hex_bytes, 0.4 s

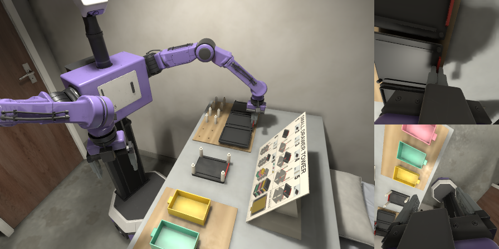R -244 493 432, 0 100 0, -97 0 -24, 94. L 330 773 985, 0 100 0, 93 0 -37, 5. Base. Camera 821, -4 62 79, 100 7 0

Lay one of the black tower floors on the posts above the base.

80080080080080080000076E7D5691800800800FFF800800800
